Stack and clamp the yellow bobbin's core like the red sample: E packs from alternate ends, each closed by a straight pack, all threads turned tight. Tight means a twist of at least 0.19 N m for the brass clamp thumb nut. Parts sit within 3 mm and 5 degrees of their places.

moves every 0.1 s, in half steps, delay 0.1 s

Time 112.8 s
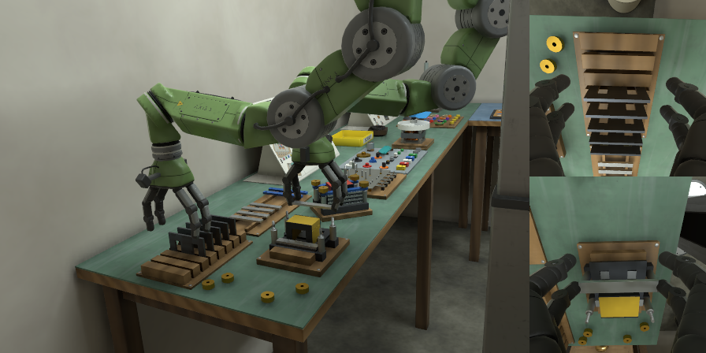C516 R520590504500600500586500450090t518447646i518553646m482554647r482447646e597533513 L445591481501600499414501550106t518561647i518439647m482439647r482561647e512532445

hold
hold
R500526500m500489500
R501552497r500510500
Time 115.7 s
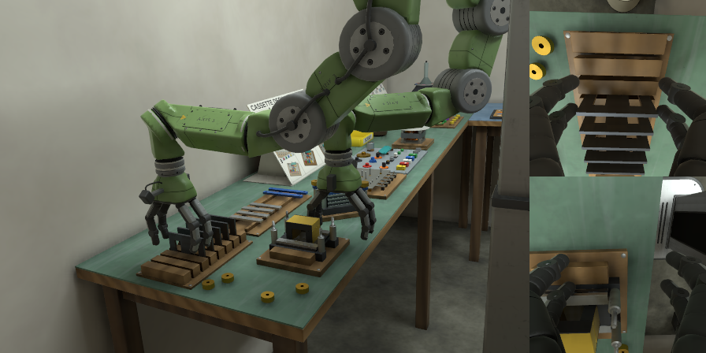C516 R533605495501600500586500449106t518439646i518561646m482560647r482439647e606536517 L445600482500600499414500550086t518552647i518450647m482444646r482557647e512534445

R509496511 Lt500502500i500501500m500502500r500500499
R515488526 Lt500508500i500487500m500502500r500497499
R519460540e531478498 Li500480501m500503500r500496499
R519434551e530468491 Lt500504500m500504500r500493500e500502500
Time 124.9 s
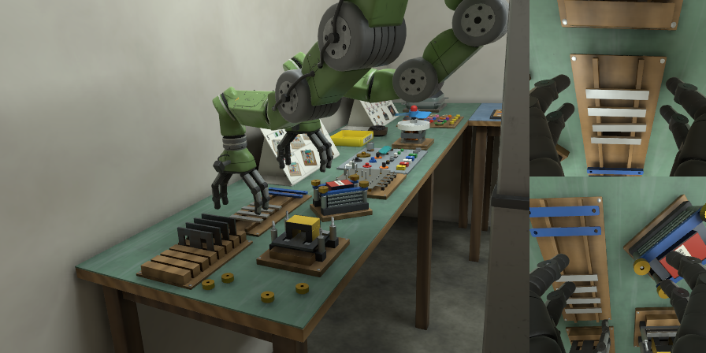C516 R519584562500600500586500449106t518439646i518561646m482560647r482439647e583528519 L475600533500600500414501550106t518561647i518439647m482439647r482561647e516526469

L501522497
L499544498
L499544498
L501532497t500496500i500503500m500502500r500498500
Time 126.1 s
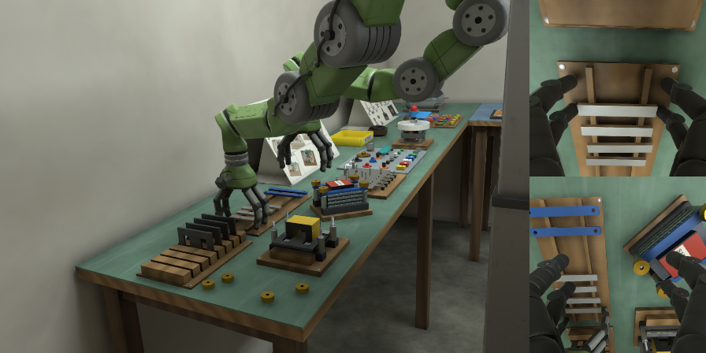C516 R519584562500600500586500449106t518439646i518561646m482560647r482439647e583528519 L475610533500600500414500550090t518554647i518448646m482445646r482555647e515527470

Lt500485500i500526498m500527499r500473499
Lt500478499i500532496m500535497r500465497
Lt500504499i500490500m500502500r500498500
L499496498t500510499i500485500
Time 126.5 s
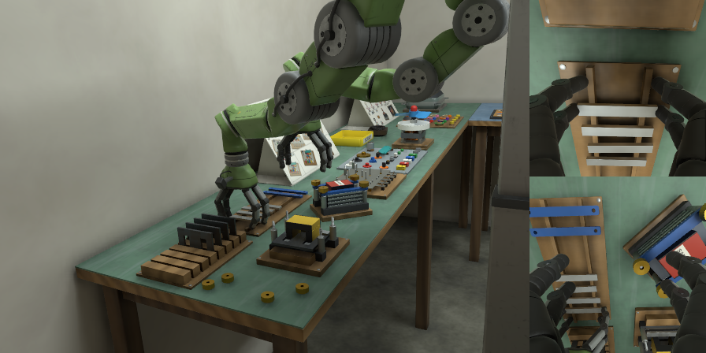C516 R519584562500600500586500449106t518439646i518561646m482560647r482439647e583528519 L475610533500600500414500550067t518543647i518460646m482447646r482553647e515527470

L499484498t500511499i500482499
L501464497t500504500i500492499
L502430496i500499499m500504500r500496500
L507408489t500499500i500503500
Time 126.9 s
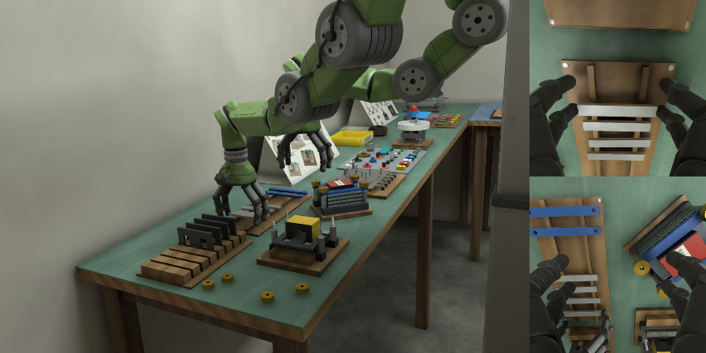C516 R519584562500600500586500449106t518439646i518561646m482560647r482439647e583528519 L475607533500600500414500550092t518553646i518445646m482445646r482555646e516527469

L520420460t500499500m500505500r500495500
L533448427m500505501
R501498497 L540476408m500506501r500494500
L544492402t500502500i500499500m500504501r500496500
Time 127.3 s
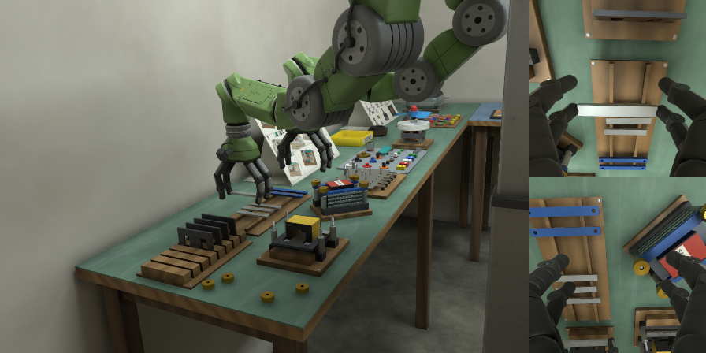C516 R519584562500600500586500449106t518439646i518561646m482560647r482439647e583528519 L479591525499600501414499550089t518552646i518448646m482446646r482554646e522529460

L544500399r500496501
L546502398t500501500m500505501
L546502398e555518416
L547502399e556512418
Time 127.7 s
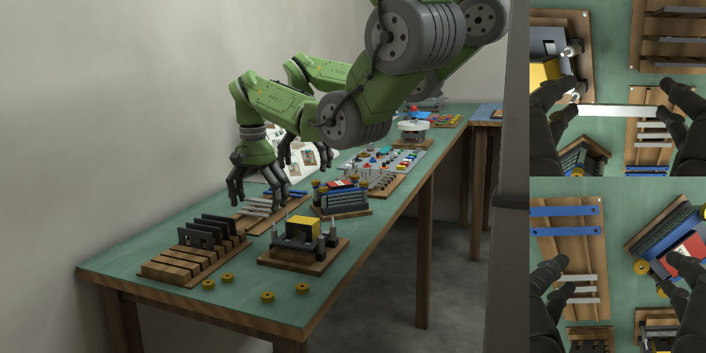C516 R519584562500600500586500449106t518439646i518561646m482560647r482439647e583528519 L488590504499600501414499550091t518554647i518447646m482446647r482555646e534534440

L547502399r500495500e559504420
L545502401e561496423
L539502414m500505500r500494500e555494437
L529502436
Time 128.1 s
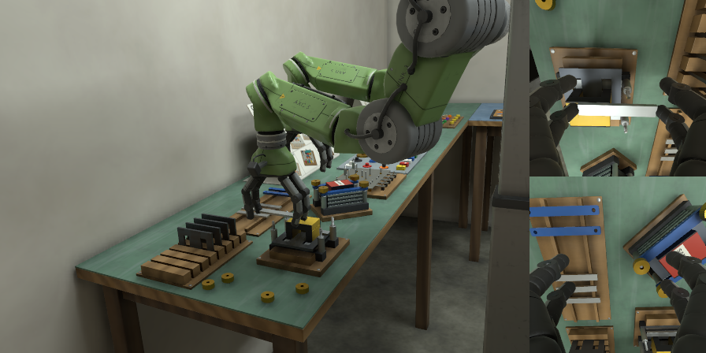C516 R519584562500600500586500449106t518439646i518561646m482560647r482439647e583528519 L498590482500600501414499550091t518554647i518447646m482446647r482554646e547536422

L516502465
Lm500506500
L502500499r500495501
hold
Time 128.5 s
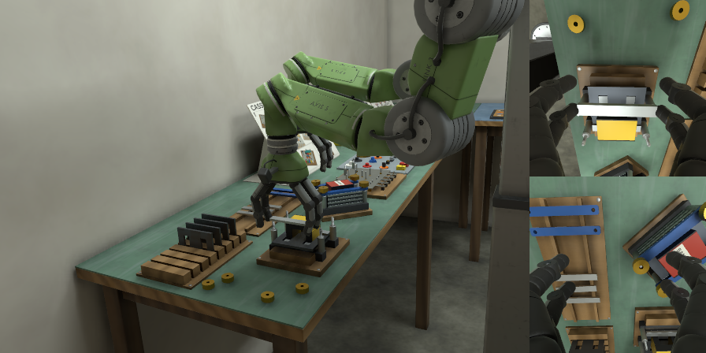C516 R519584562500600500586500449106t518439646i518561646m482560647r482439647e583528519 L502590473500600501414500550091t518554646i518447646m482446647r482554646e553535416

Lr500494501
hold
R496500498 L502502499
R473508498 L503524501
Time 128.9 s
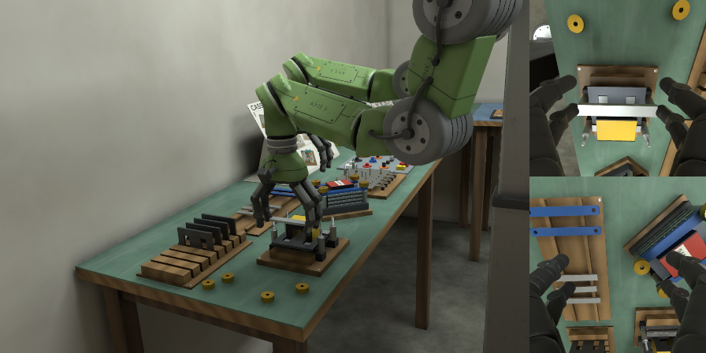C516 R519584562500600500586500449106t518439646i518561646m482560647r482439647e583528519 L502590473500600500414500550091t518554646i518447646m482446646r482554647e553535416

R447516497 L503546501
R427520495 L501548502
R418522496 L500540500t500503500i500497500m500503501r500496501
R423532500 L502528499t500507500i500492500m500498501r500502501
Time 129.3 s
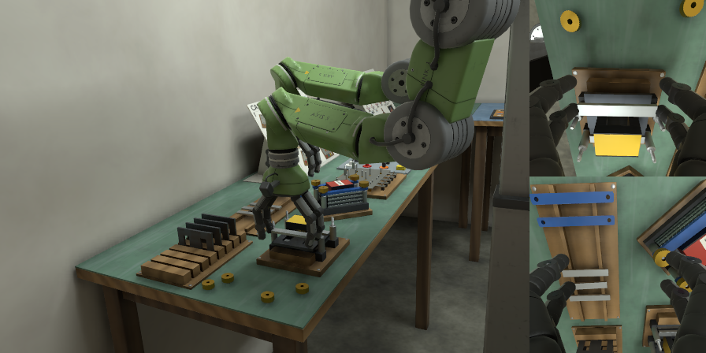C516 R509587561501600500586499449106t518439646i518561646m482560647r482439647e575529523 L503598474500600500414500550091t518554646i518447646m482446646r482554647e553536416

R435544504 L502516499t500507500m500496501r500503501
R454550509 Lm500496501r500504500
R473548509 Li500498500m500496500r500504499
R490530506 Lm500497499
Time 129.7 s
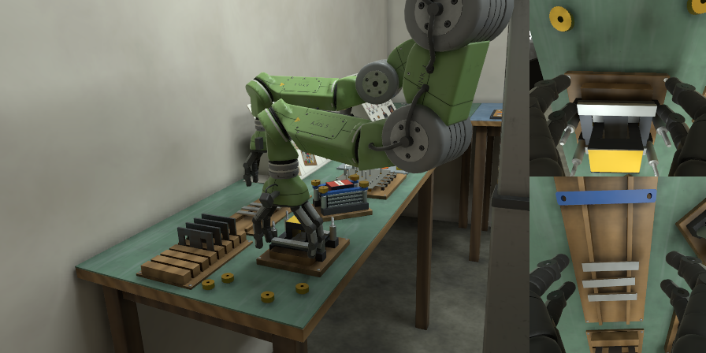C516 R494597562501600500586499450106t518439646i518561646m482560647r482439647e562529528 L502603474500600500414500550105t518560647i518440646m482442647r482557648e553537416

Lr500503499
hold
R502498499 Lr500501500
R500502500 L500500496
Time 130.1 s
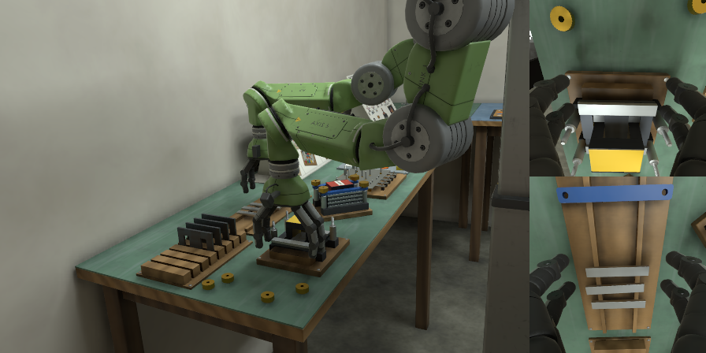C516 R493601563501600500586499449106t518439646i518561646m482560647r482439647e561529529 L503602474500600500414500550106t518561647i518439646m482439647r482561647e553537416

R500522500 L495502484
R502540499 L494502471
R502540499 L513502460
R500530500t500504500i500496500m500498499r500503500 L538504454
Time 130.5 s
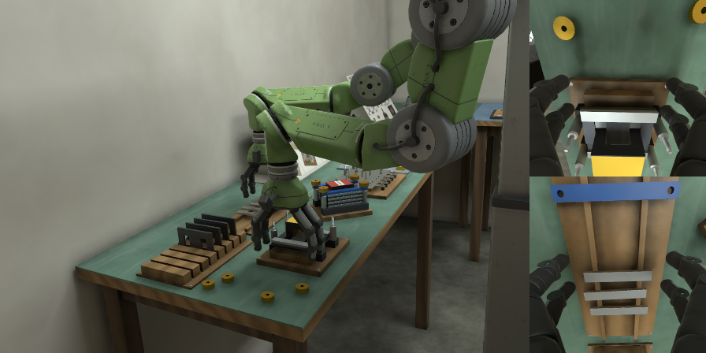C516 R492606563501600500586499449106t518439646i518561646m482560647r482439647e560530529 L501603471500600500414500550106t518561647i518439646m482439646r482561647e555537415

R504518500t500506500i500494500m500496499r500505500 L556502462500500500500
R503508498i500494500m500496500r500505500 L561500473
R502502499i500494500m500494500r500505500 L544500492
Rr500505500 L523500512
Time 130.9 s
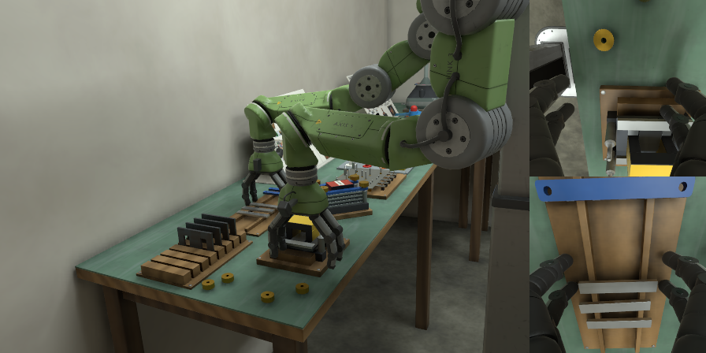C516 R493610563500600500586500449096t518444646i518556646m482557646r482443646e560531529 L512603463500600500414500550106t518561647i518439646m482439646r482561647e563533405

Rt500502500 L514500520
Rt500503500m500499500r500501500 L511500519
Rt500501501i500495501m500495501r500505501 L509500515
Rt500508501i500484500m500483501r500516501 L508498509
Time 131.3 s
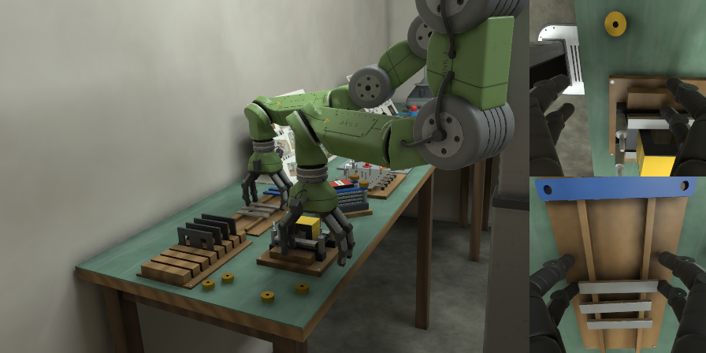C516 R492610563500600500586500449090t518446646i518552646m482555646r482445646e559531529 L516603466500600500414500550106t518561647i518439646m482439646r482561647e560533403

Rt500515500i500473498m500472499r500528499
Rt500516499i500475497m500470498r500530498 L502498499
Rt500494499i500512500m500499500r500502500 L493494488
R498496501t500490499i500517500r500502500 L485486474
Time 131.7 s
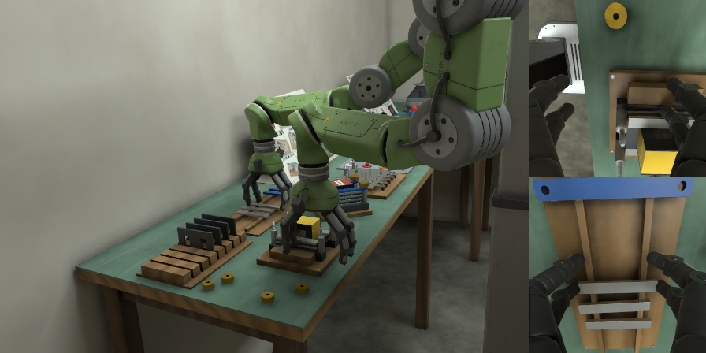C516 R493610563500600500586500449066t518457647i518539646m482553647r482446647e560531529 L516603467500600500414500550106t518561647i518439646m482439646r482561647e559533403

R498484501t500489500i500519500r500503500 L472462465
R500464500t500496500i500508499m500497500 L461436463
R503434498t500500501i500499500m500496500r500504500 L449428473
R512410497t500502500r500505500 L436434490
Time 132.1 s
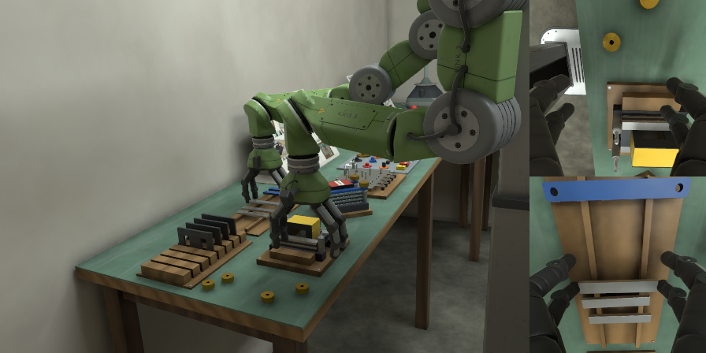C516 R492607563500600500586500449094t518446647i518556646m482555646r482446646e560530529 L510595460501600501414500550106t518561647i518439646m482439646r482561647e565531406

R537412496m500495500 L421454508
R565432496m500494500 L408476522
R586454495i500499500m500494501r500506501 L403488533
R596470496t500498500i500501500m500495501r500504501 L406492538
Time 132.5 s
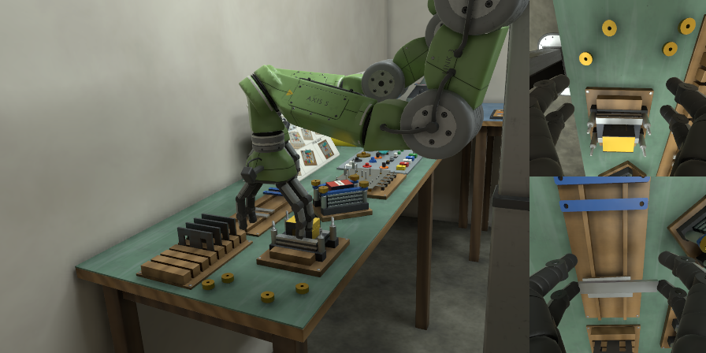C516 R500589563499600500586501449089t518448647i518553647m482554646r482446646e568529526 L493585461501600501414501550106t518561647i518439646m482439646r482561647e556533419

R587482494e564492471 L412494548e455506530
R570486496r500505501 L417498557e414506554
R540492497 L418502561
L418504561
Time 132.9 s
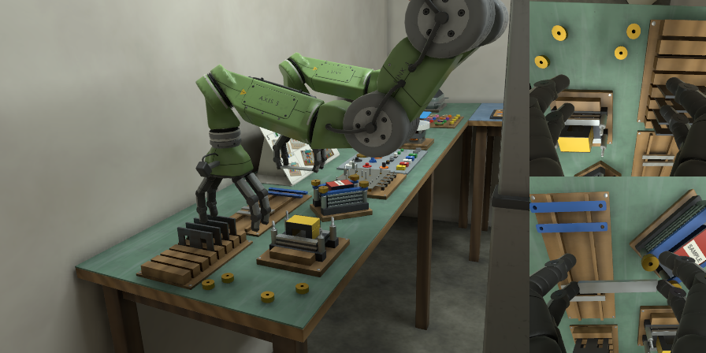C516 R518584562499600500586501449091t518446647i518553647m482554647r482445647e582528520 L473584471501600500414501550106t518561647i518439646m482439646r482561647e537534431

L419508560
L425518557
L440526543
Rr500506500 L458530527
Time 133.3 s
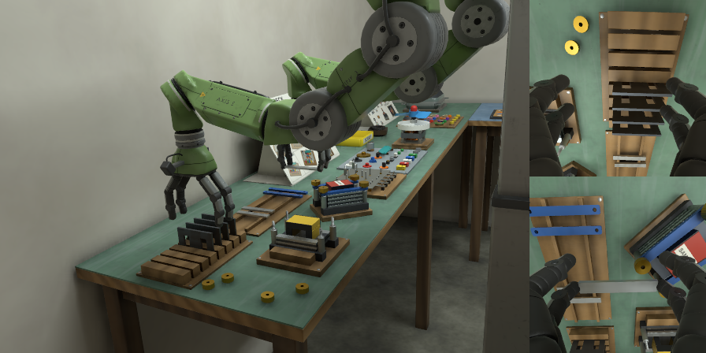C516 R519584562500600500586500449091t518446647i518553647m482554647r482446647e583528519 L455587484502600500414502551106t518561647i518439646m482439646r482561647e519532443

Rm500494501 L481520511
L497506502
hold
hold
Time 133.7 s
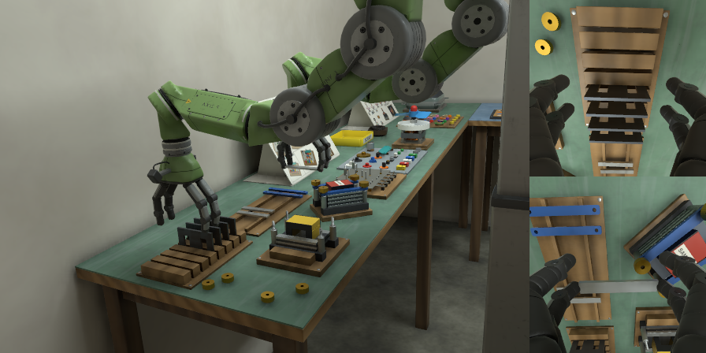C516 R519584562500600500586500449091t518446647i518553647m482555647r482446647e583528519 L448591488501600500414501550106t518561647i518439646m482439646r482561647e513531447

hold
hold
L502518499
Rm500493500 L503536498
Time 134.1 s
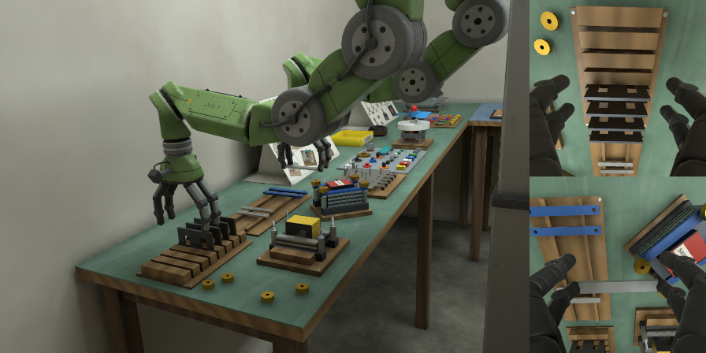C516 R519584562500600500586500449091t518446647i518553647m482554647r482446647e583528519 L449591488500600500414500550106t518561647i518439646m482439646r482561647e513532446

L503536498
L502526499t500497500i500504500m500503500r500497500
L500516500t500491500i500506500m500509500r500492500
L502508499t500490500m500505500r500490500
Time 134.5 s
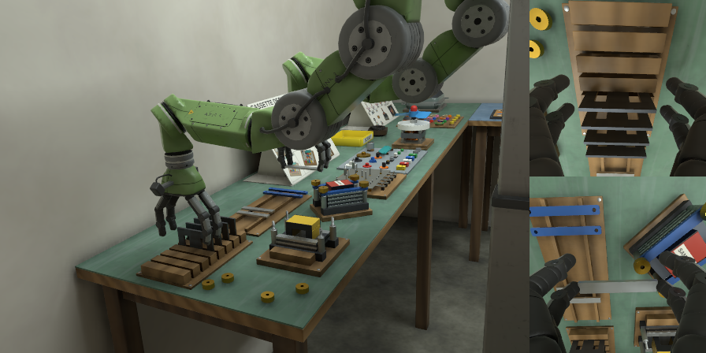C516 R519584562500600500586500449091t518446647i518554647m482554647r482446646e583528519 L449598488501600500414500550105t518561647i518439646m482440646r482561647e514533446

Rr500507500 Lt500497500i500506500m500505500r500495500
L502500499i500506500m500501500r500499500
Lt500501500r500501500
Rr500507501 Lt500499500
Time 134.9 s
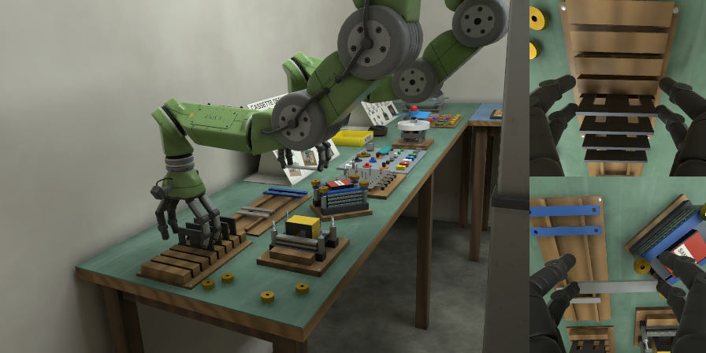C516 R519584562500600500586500449091t518446647i518553647m482554647r482446646e583528519 L449600488500600500414500550091t518554647i518447646m482445646r482555646e513533446

Lt500496500
Lt500494501i500512501m500512501r500488501
Lt500484500i500527498m500528499r500471499
Lt500475497i500540492m500543494r500457494
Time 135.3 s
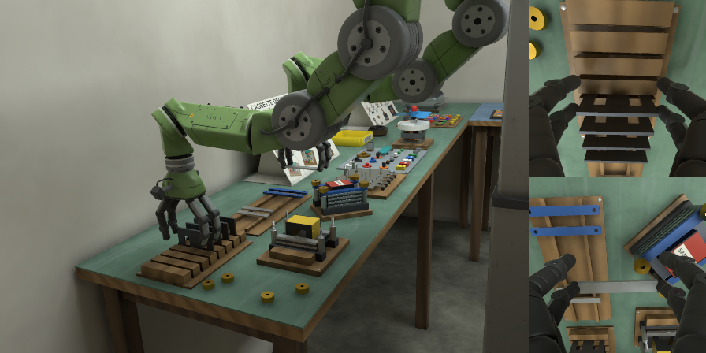C516 R519584562500600500586500449091t518446647i518553647m482554647r482446647e583528519 L449600488500600500414500550078t518549647i518455647m482446647r482554647e514533446

Rm500493500 Lt500481498i500529494m500539495r500461495
Lt500513500i500477502m500503500r500497500
Rr500508501 Lm500503500
Lm500504500r500496500
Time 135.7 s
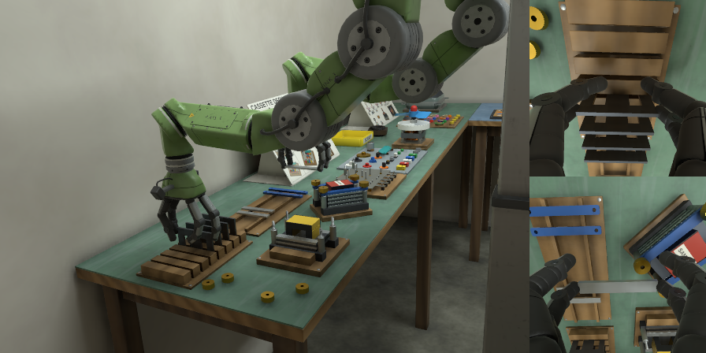C516 R519584562500600500586500449091t518446647i518554647m482554646r482446647e583528519 L449600488500600500414500550051t518539647i518471646m482446646r482554646e514533446

Lm500506500r500494500
L502496499
Rm500493501 L501486497m500507500r500493500
L501472497i500499500m500508501r500492500
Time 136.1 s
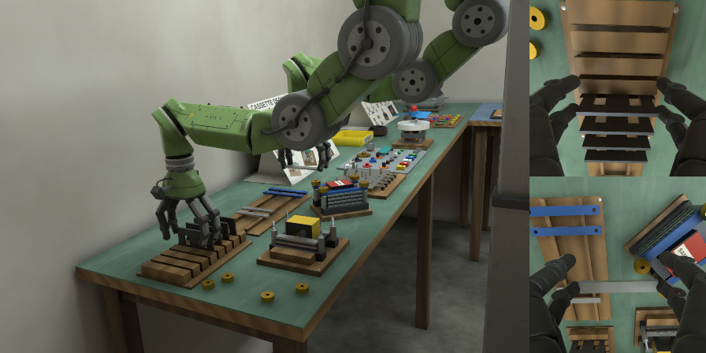C516 R519584562500600500586500449091t518446647i518553647m482554646r482446647e583528519 L449599488500600500414500550084t518550647i518451647m482446646r482554646e514533446

Rr500508500 L502452499m500509501r500491500
Rm500492501 L504434500
L509424499m500510501r500490501
L521430499500494500500m500511500
